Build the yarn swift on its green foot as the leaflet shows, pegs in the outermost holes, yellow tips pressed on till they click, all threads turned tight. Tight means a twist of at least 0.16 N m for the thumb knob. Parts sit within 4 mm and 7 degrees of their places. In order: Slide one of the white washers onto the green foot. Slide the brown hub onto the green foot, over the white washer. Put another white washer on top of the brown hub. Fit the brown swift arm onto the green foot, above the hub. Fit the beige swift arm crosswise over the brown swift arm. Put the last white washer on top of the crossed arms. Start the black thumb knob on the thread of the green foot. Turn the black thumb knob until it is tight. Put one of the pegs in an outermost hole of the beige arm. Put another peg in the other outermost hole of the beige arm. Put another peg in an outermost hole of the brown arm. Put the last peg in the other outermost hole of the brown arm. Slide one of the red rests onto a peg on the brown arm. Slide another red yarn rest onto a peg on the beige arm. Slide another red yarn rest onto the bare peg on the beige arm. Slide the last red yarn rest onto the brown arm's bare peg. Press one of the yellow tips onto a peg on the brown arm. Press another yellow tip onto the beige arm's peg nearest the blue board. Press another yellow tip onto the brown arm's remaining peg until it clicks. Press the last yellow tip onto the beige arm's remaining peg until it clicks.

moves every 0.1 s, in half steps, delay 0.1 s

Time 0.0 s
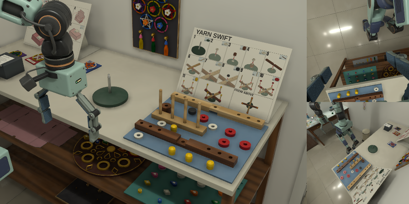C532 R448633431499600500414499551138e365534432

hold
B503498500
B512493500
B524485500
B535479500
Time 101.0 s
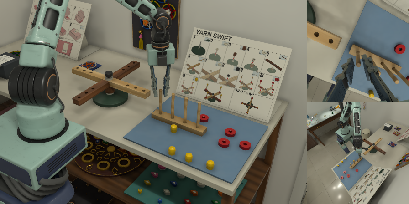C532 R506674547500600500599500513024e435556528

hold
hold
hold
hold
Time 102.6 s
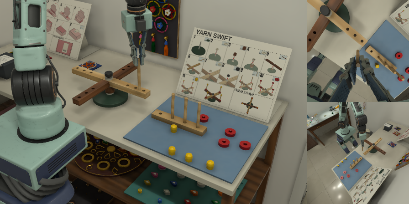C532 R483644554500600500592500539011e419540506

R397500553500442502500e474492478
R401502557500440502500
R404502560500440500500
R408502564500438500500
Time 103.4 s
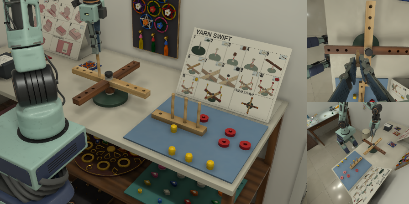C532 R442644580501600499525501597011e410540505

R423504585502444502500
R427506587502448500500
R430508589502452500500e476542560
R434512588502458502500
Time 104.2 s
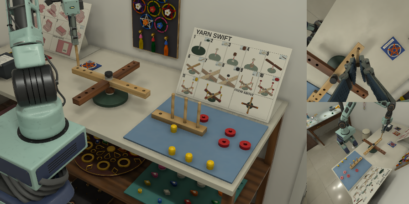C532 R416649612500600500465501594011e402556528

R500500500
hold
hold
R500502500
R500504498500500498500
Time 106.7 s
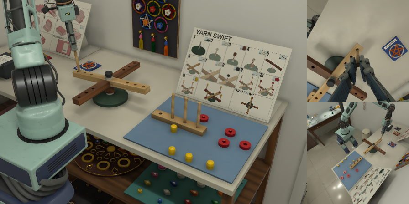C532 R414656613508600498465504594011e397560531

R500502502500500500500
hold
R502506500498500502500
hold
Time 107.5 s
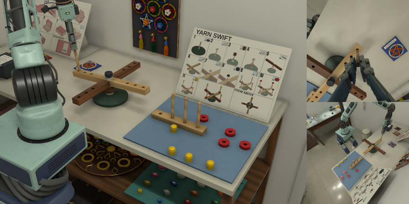C532 R414655613509600498465505594011e397560531

R504490496500500504500
R506486496500500506500
R508484495502500506500
R506488496
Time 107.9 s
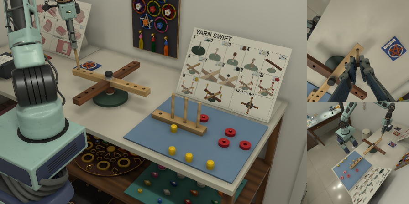C532 R415653612506600499465503594011e399559530

hold
hold
R500490500502500500500
R500480500
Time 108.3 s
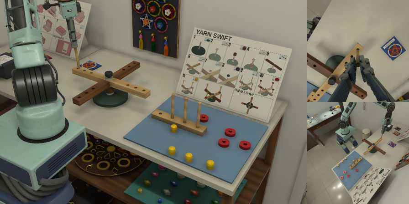C532 R415652612505600500465502594011e400557529

R500482500
hold
hold
hold
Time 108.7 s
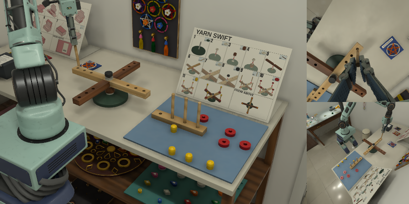C532 R415649612505600501465501594011e400556528

R500502500
R500504500500500504500
R498506500498500506500
R500506502
R500506502498500504500
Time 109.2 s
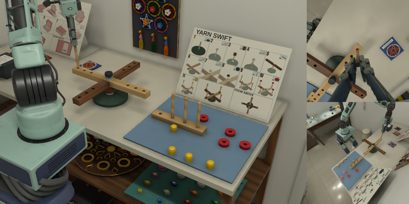C532 R415650612502600500465500594011e401556528

R498508500
R500508500
R500510500
R500510500
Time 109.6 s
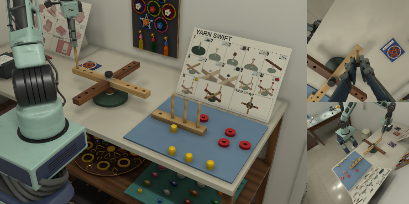C532 R415651612500600499465501594011e401557529

R498508500
R496506502500500498500
R496506502498500498500
R496508502498500498500
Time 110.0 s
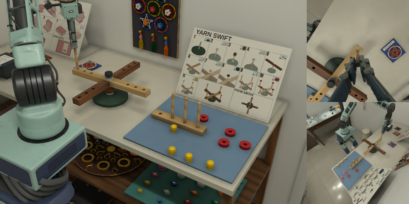C532 R415653612501600499465501594011e401558530

R498508502
R496508504500500498500
R496508504498500496500
R494510504
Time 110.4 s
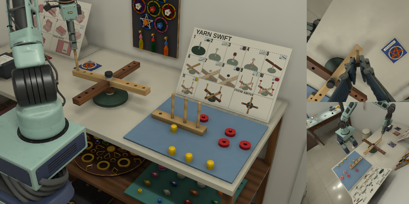C532 R414654613503600498465503594011e400559531

R496512502
R498514500500500500500
R498518500
R498522502
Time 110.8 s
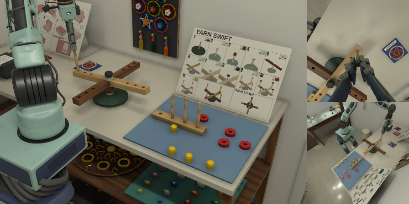C532 R414655613505600497465505594011e399561532

R498524502
R500528500498500500500
R500532500
R500500504500500500500
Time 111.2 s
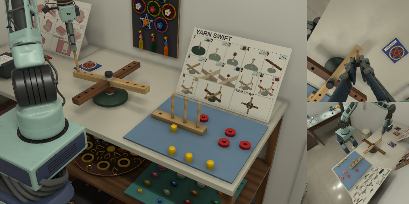C532 R413657613506600496465505594011e398561533

R500482502
R500490500502500502500
hold
hold
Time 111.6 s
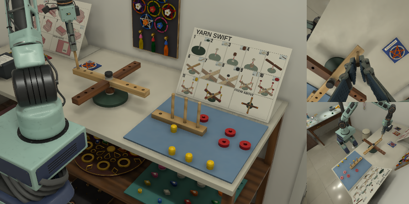C532 R414656614506600496465505594011e398561533

hold
R498506500
R498510500
R498512500
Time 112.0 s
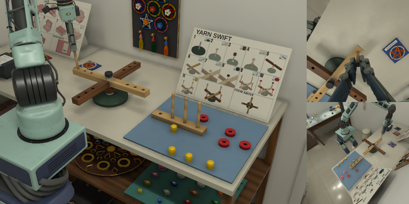C532 R414657614506600496465506594011e398561533

R500512500
R500512500500500500500
R500514500
R500518500
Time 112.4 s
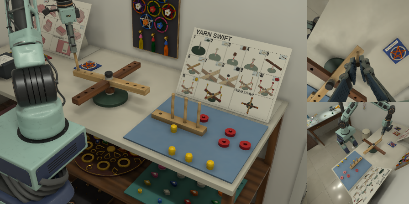C532 R414659613506600496465506594011e398562534

R500520500
R500520500
R500522500
R500524500498500500500
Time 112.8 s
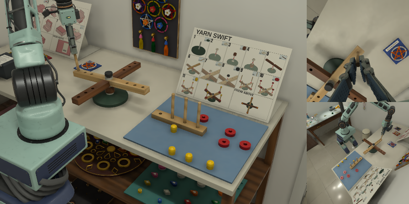C532 R414660614507600496465506594011e398563534

R500528498
hold
R500526498
hold
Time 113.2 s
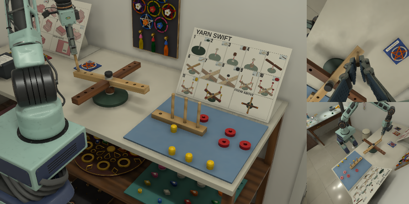C532 R413661614507600496465506594011e398563535

hold
R504502496500500506500
R508480493505500510500
R510478493505500510500
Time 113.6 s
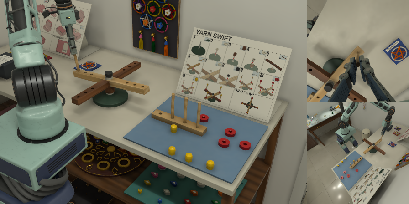C532 R413660614506600496465506594011e398563534

R508480493504500506500
R504488496
R502492498
hold
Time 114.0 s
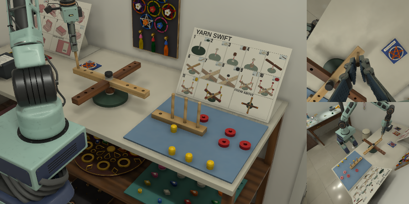C532 R415656612501600500465501594011e401558531

R502500500500500500513
hold
hold
hold
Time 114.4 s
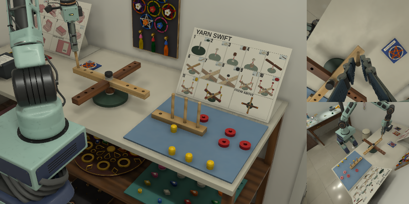C532 R415656612501600500465501594023e401558531

hold
hold
R500474500
R506450496
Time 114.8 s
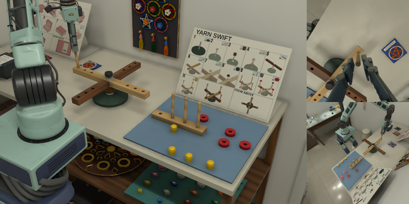C532 R415655612501600499465501594024e401558531

R534454476
R569478451
R588494438500502502500
R592502434
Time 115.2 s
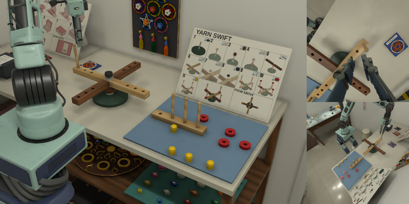C532 R425648606501600500465501594024e405553525

R592510434
R590512436
R592512434e525484476
R590512436
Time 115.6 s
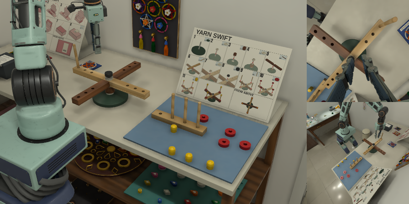C532 R445650591500600500465500594024e413546517

R590512434498500498500
R592512434
R590512436
R592512436
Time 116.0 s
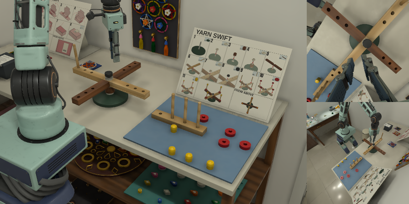C532 R464652577500600500465500594024e419544513

R592512434
R590512434
R590512434
R588512436
